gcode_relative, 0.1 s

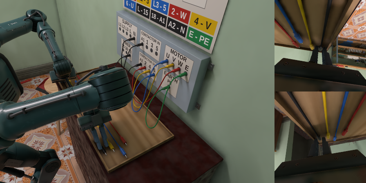R 346 -214 873, -2 -68 -74, 100 -2 -1, 14. L 346 265 865, 8 66 -74, -99 13 1, 14. Base. Camera 190 -631 1465, 45 64 -62, 84 -54 5

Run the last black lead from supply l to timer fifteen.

T1 G91 G1 X-0.9 Y0.5 Z-0.6 A0.0 B0.0 C0.0 S13.8
T2 G91 G1 X0.5 Y0.1 Z0.1
